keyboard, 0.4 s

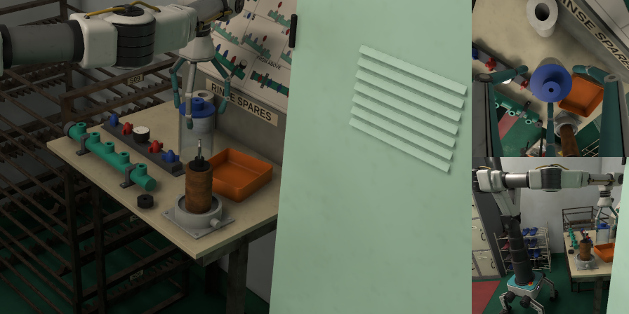R -55 836 1630, 1 100 1, 75 0 -66, 108, tips 0 -60 199, 52 30 199, -52 30 199. Base. Camera 951, 2 50 86, 100 -5 0

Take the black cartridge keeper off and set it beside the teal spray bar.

> d1 r87 s12 e1 x23 thumb 0 14 0 index -11 -7 0 middle 12 -6 0
